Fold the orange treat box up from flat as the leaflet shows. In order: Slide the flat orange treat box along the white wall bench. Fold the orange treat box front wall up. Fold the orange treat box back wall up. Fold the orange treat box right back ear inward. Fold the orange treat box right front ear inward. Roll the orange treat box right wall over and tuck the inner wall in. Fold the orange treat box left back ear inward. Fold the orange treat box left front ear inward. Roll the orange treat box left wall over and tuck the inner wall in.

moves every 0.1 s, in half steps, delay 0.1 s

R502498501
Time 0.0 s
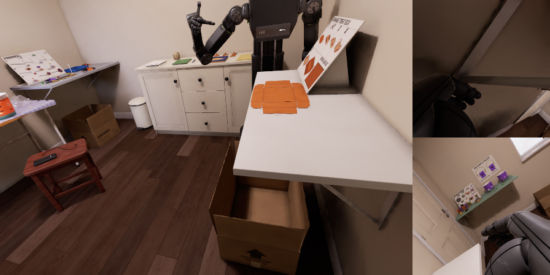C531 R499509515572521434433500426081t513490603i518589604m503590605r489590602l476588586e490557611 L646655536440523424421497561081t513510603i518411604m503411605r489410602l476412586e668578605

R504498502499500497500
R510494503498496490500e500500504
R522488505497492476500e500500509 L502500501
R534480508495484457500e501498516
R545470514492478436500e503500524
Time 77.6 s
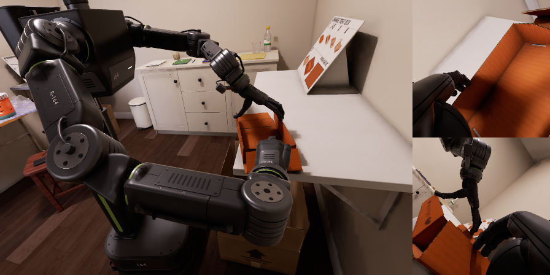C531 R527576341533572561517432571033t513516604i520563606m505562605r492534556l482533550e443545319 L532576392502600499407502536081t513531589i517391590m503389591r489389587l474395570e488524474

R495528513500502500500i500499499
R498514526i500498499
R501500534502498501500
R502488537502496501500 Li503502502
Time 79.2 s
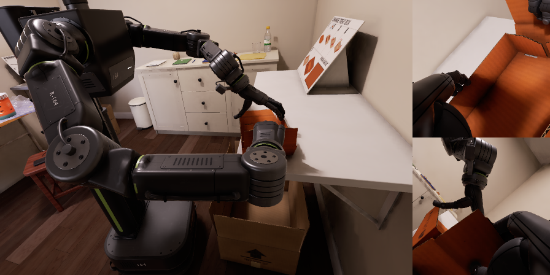C531 R528572354530573562514433573009t513534601i520557605m505553604r492534549l482533545e443546319 L532577393503600499407503536081t513531589i518390589m501387589r489389587l474395570e488524475

Rt500489504i500499500m500502501r499501501l500501501
Rm500502500l500500501 Lm509514507
R502512537499500502500t500495502i500499500m500501500r500500501
R503510582497504501500t500499500m500499500r501500500l500499499 Lm509515507
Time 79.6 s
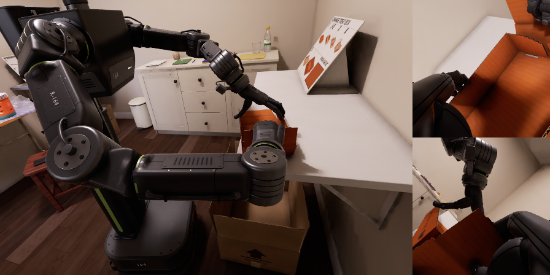C531 R528572354530573562514432572010t513534600i520559605m505556605r491534549l482534545e443546320 L532577393503600499407503536081t514531589i518390589m502387589r489389587l474395570e488524475

R502504611497506501500i500499500m500499500l500500499
R500498616497508501500t500496501i500499500m500501500 Lt500499500m510516507
R497486599498508499500t500497501i500500499m500503500 Lm508516507
R496476583498508499500t501497501i500502500m500504500e493502496 Lm506515507
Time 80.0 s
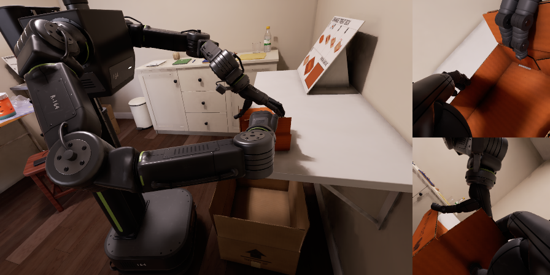C531 R528571366531574560517434573013t512532600i520561605m505555605r493534548l482534544e440549320 L532576393503600499407503536081t513531589i518390589m505388590r489389587l474395570e488524475

R496464556496510500500t500487503i500508500m500509500r499500502l500500501 Lt500499501m505515508
R494452530493510501500t500486502m500508500
R489448499493510501500t500488501i500505500r499501504l500499504 Lm504515508
R486452466490510502500t501491501i500499500m500503501r500500503
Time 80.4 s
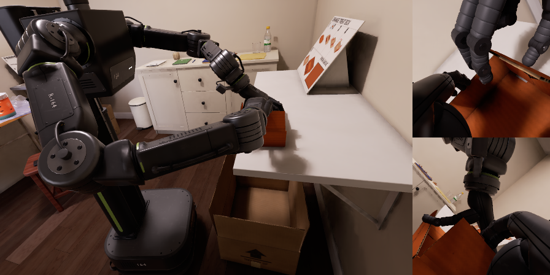C531 R528567376533576556521436574037t512515604i520567605m505563605r492534550l482534545e439548318 L532576393503600499407504536081t513531589i518390589m506389590r489389587l474395570e488524475

R484464434490508502500i500498500r500500503l500500503
R484482411492506503500t500499500 Lm503515507
R483496391492504503500t500504500r500500502l501500501e472470470 Lm502514507
R484508376t500505500l501500501e474472476
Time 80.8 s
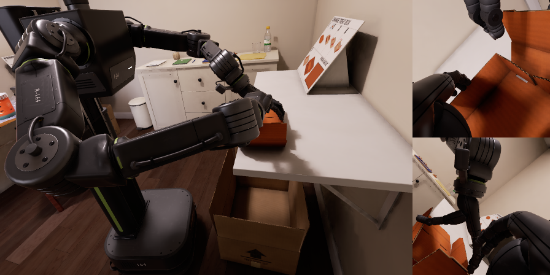C531 R526561368535579550525441576047t513507605i520566605m505566606r492534554l482533548e435542312 L532576393504600499407504536081t513531589i518390589m506390591r489389587l474395570e488524475

R483512370495502502500 Lm502514507
R483518373495502502500r500500501l500500501 Lm501514507
R483522386495502502500
R487526406495502502500
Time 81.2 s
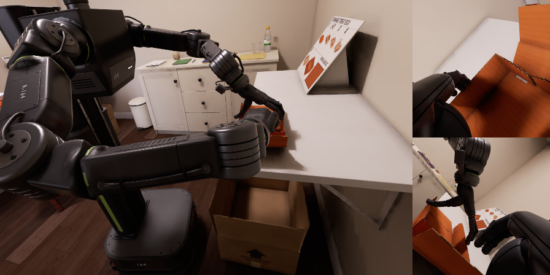C531 R523563345535581547527443578042t513511605i520566605m505566606r492534555l482533550e430538309 L532576392504600499407504537081t513531589i518390589m505390591r489389587l474395570e488524475

R488540431494502504500 Lm501513507
R491558455494504504500
R493584474494504504500
R494608486494504504500e512534522 Lt501500501
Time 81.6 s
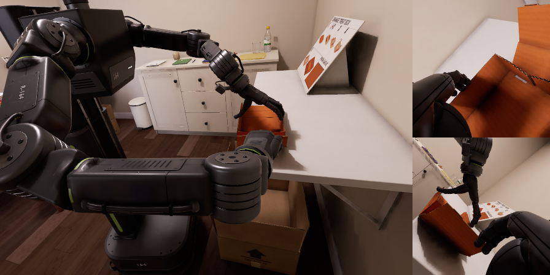C531 R521570334535583544529446579042t513512605i520566605m505566606r492534556l482533550e430538309 L532576392504600499407504537081t512531589i518390589m504390591r489389587l474395570e488524475

R495600493495502502500e512530522
R496568498 Lm501513507
hold
hold
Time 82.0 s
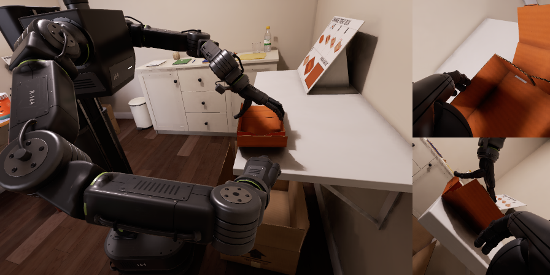C531 R521584333535584542530448580042t513512605i520566605m505566606r492534556l482533550e431543312 L532576392504600499407504537081t513531589i518390589m504389591r489389587l474395570e488524475

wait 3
Lm500513506
Lt500500499
R500498500
L496512503
hold
hold
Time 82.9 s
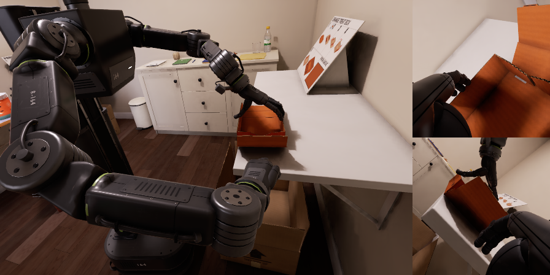C531 R521584333534584542531448580042t513512605i520566605m505566606r492534556l482533550e432543312 L532576392504600499407504537081t513531588i518390589m503390591r489389587l474395570e488524475

R489490521495516502500
R480480544491530504500
R479474568491528504500
R487476583495518502500 Lm501512506
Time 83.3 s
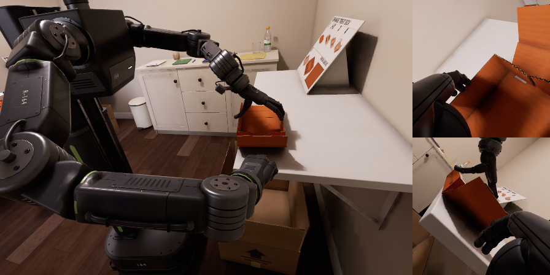C531 R519583336536586536539451578042t513512605i520566605m505566606r492534556l482533550e427542310 L532576392504600499407504537081t513531588i518390589m503390591r489389587l474395570e488524475

R501482595501502498500 Lm501512507
R512488600507488495500 Lt501500501
R518488597517482493500
R521484587523482489500e537544537
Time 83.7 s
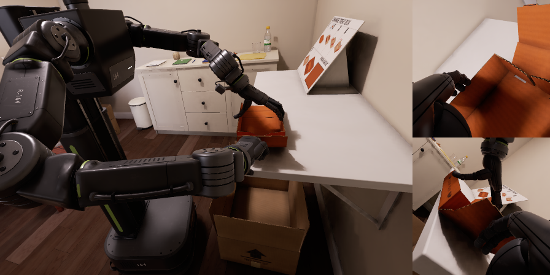C531 R520581350538586535539451578042t513512605i520566605m505566606r492534556l482533550e423541308 L532576392504600499407504537081t513531589i518390589m504389591r489389587l474395570e488524475

R520474575526484488500e534538535
R522464567526486488500e533532532
R522460563521486490500e535524529 Lt500499500
R521462560514486494500i500501500 Lm500512506
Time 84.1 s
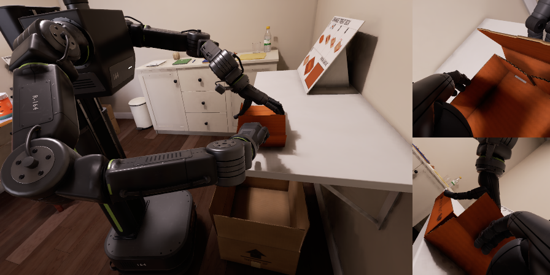C531 R523576362539578550529439573041t513512605i520565605m505566606r492534556l482533550e429547313 L532576392504600499407504537081t513531589i518390589m504389591r489389587l474395570e488524475

R520474557508488497500i500502500
R519484556505490498500
R514496547
R510502534505496498500i500502501
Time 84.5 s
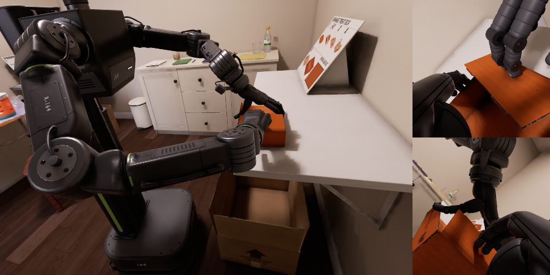C531 R526572370537574556524435572042t513512605i520566605m505566606r492534556l482533550e434549317 L532576392504600499407504537081t513531588i518390589m503390591r489389587l474395570e488524475

R505504521
R502504510503500499500i500501500
hold
hold
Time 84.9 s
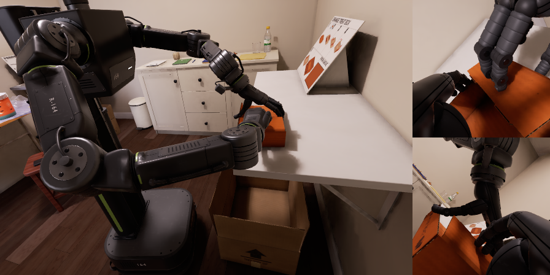C531 R527573375536573558522433571043t513512605i520568606m505566606r492534556l482533550e436551320 L532576392504600499407504537081t513531588i518390589m503390591r489389587l474395570e488524475

Ri500499500 Lm501511506
hold
R501500503497500501500t500503500i500497500m500496500 Lt500499501
R501504507485498504500t500505500i500495500m500494500
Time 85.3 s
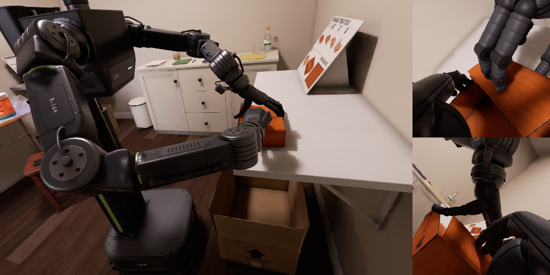C531 R527573375536573558522433571043t513512605i520568605m505566606r492534556l482533550e436551320 L532576392504600499407504537081t513531588i518390589m503389591r489389587l474395570e488524475

R504508511470498505500i500495500
R503512513462498508500t499500500i500495500m500494500
R504514511459500511500t500499500i500495500m500500499
R503516508458500512500i500495500
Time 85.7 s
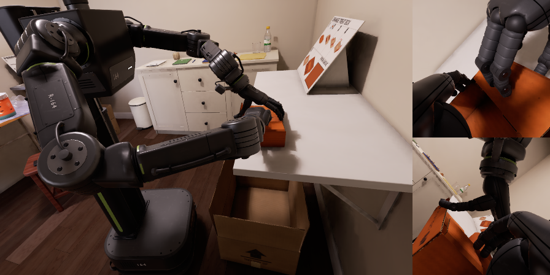C531 R528574376533582547523444580035t512514605i520562605m505560606r492534556l482533550e438548318 L532576392504600499407504537081t512531589i518390589m503389591r489389587l474395570e488524475

R502514505459500511500i500494500e529456488
R501514503459500511500t501510499i500497499m500494499r500500499l500500499
R501514503459500511500t500509499r500500498
R500514500461500511500t500509499i500499499l500500498
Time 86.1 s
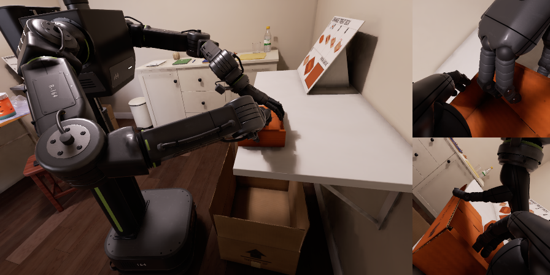C531 R528577376528592528526465590029t513516604i520557605m505559605r492534555l482533550e443542316 L532576392504600499407504537081t513531589i518390589m503389591r489389587l474395570e488524475

R500512500464502509500i500497500m500496500
R501510498469500509500t501505499i499495499m500496499r500500499
R501508498471500508500t501505499i499494499m500495499
R501506498476500508500t501507499i499495499m500495499r500500499
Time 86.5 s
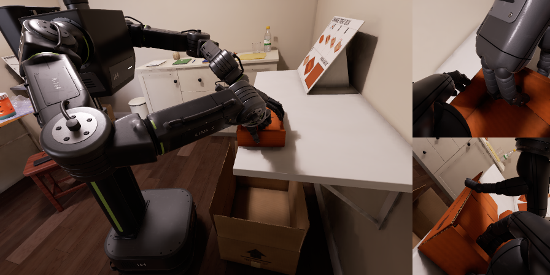C531 R528579375523597509528484595019t513522604i519554604m505553604r492534553l482533548e447537317 L532576392504600499407504537081t513531589i518390589m503389591r489389587l474395570e488524475

R499506497479500505500t500507499l501500499
R500504496486498502500t500508499i500496500m500496500r500501499
R503502495492494498500t500509498i500495499m500495499
Rt501509498i500495499m499494499
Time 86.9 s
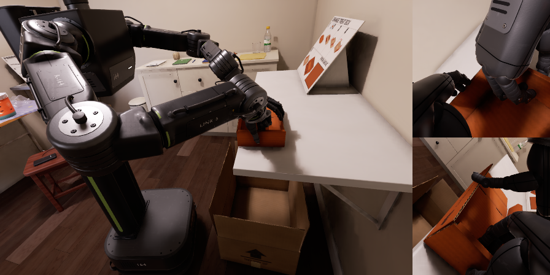C531 R528580374520598499528495596009t513527603i519549604m505549604r492534552l482533547e449536317 L532576392504600499407504537081t513531589i518390589m503389591r489389587l474395570e488524475

R504500497t500509497i500494498m499493498r500500499l500501499 Lt501499501
R503498499498498499500t500510497m499494498 Lm501510506
R502494501t500510497i499495499m500494498 Lt502500501
R502492501t500512496i499495499m500493497
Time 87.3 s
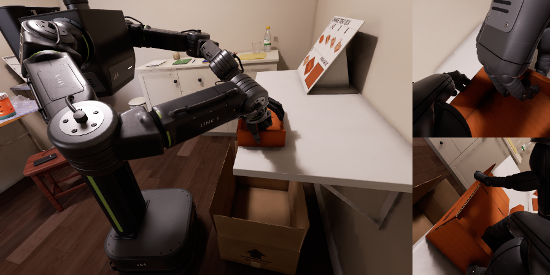C531 R528580373521598498525496597002t514531603i519545603m505546603r492534551l482534546e450535318 L532576392504600499407504537081t513531589i518390589m503389591r489389587l474395570e488524475

R502490501t500513495i499494498m500492496
R502490501t500516494i499493497m499490495r500500499
Rt500517493i499492497 Lm501511506
Rt500518493m500489495l500500499 Lt500499500
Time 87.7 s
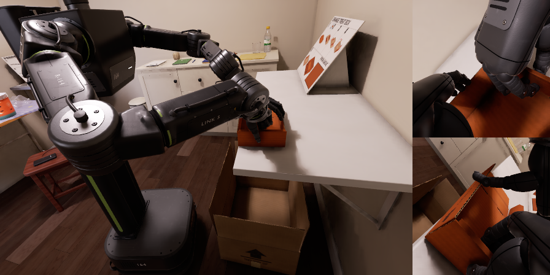C531 R528580373521598498525497597001t514531603i519545603m504545604r492534551l482534546e450535318 L532576392503600499407504537081t514531589i518390589m503389591r489389587l474395570e488524475

Rt500520492i498491497m501488494
Rt501521490m500487493 Lt499499500
Rt501523490i497489496m497486493r500501499
R499498502t501525489i497489495m500485492 Lt499499501
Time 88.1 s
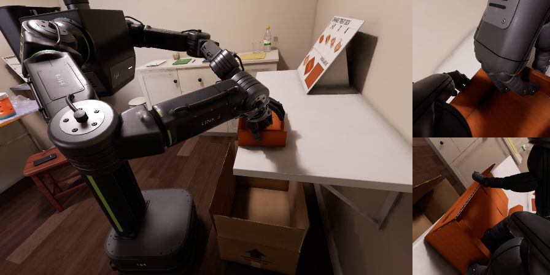C531 R528579373521598498525497597001t513531603i519544604m504544604r492534550l482534545e450535317 L532576392503600499407503537081t514531589i518390589m503389591r489389587l474395570e488524475

R499510502t501526488i498488495m499485491r500501499l500500499 Lt499499501m501512506
R499526502t501525489r499501498
R499534502t500521491i499491496m499488493l500501498 Lt499499501
R497540501t499519493i497494498m498490495r500501498
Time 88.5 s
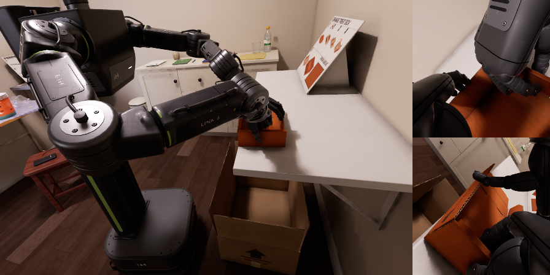C531 R528580373522598498525496597000t513530604i522542604m506543604r492536549l482534544e450535318 L532576392503600499407504537081t513531589i518390589m503388590r489389587l474395570e488524475

R498542499t502518493m499492497 Lm501513506
R501538498t503516494m501493497r500500499 Lt499500500
Rt504516495i498495498m503494498
Rt503515495i498496498 Lm501514507
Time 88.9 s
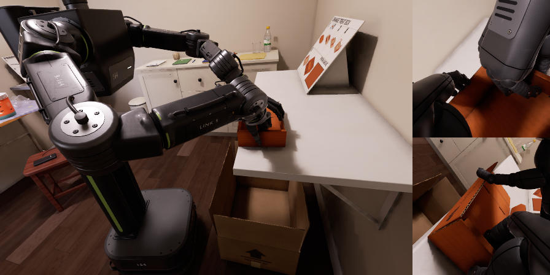C531 R528582373522597498525496597001t511529604i520542605m504543604r492537547l482535543e450536318 L531576393503600499407503537081t513531589i518390589m503388590r489389587l474395570e488524474

Rt503515495 Lm501515507
Rt503515495
Rm500495498 Lm501516507
Ri500497499
Rt503513496m499496498
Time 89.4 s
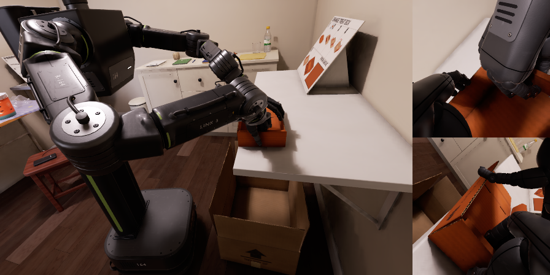C531 R528582374523597497525497597002t511528604i519542604m505542604r491537546l482535543e450537318 L531576393503600499407504537081t513531589i518390589m504387590r489389587l474395570e488524474

R499530497503500504500t503512497i500498500m499497499 Lm500517507
Rt502510497i500499499 Lt499500499
R500532500m500498499
R500534500t502510497i500500499 Lm500517507
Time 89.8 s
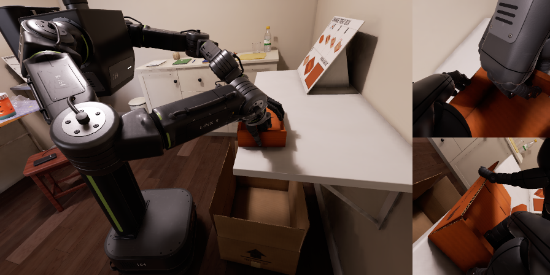C531 R528582374523597497525497597002t511527604i519542605m505542604r491536546l482535543e450537318 L531576393503600499407503537081t513531589i518390589m504388590r489389587l474395570e488524474

Rt502509498r500500502 Lm500518507
Rr500500503 Lt501500500
Ri500500501m500499500l500500501 Lt502500500
Rr500499504 Lt503500500m501518507
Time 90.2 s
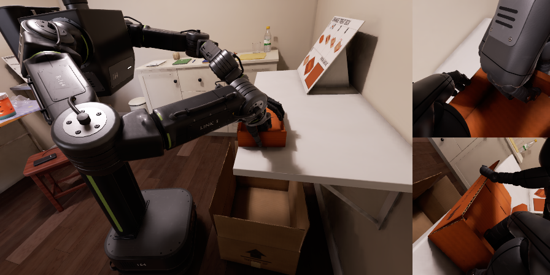C531 R529583374524597497525497597003t511526605i519542604m505542604r491536545l482535543e450537319 L531576393503600499407504537081t513531588i518390589m503388590r489389587l474395570e488524474

Lm501519507
Lt503500500
Rl501499501
Lt502500501
